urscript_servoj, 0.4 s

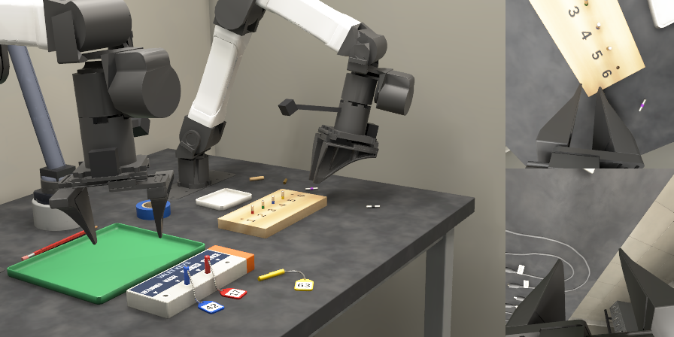R joints -2 27 62 85 91 51, 444 -286 156, 11 -3 -99, 80 60 7, 75. L joints -11 21 97 72 78 36, 349 298 61, -13 -23 -96, -76 65 -5, 22. Camera 1117 -959 495, -56 78 -27, 81 58 -3
servoj([-0.0422, 0.4741, 1.0839, 1.4769, 1.5941, 0.8898]) # right
rq_move(0) # right
servoj([-0.2001, 0.3706, 1.6983, 1.2509, 1.3688, 0.6341]) # left
rq_move(181) # left

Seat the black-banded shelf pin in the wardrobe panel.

servoj([-0.1697, 0.3702, 1.6298, 1.1399, 1.5105, 0.6044]) # left
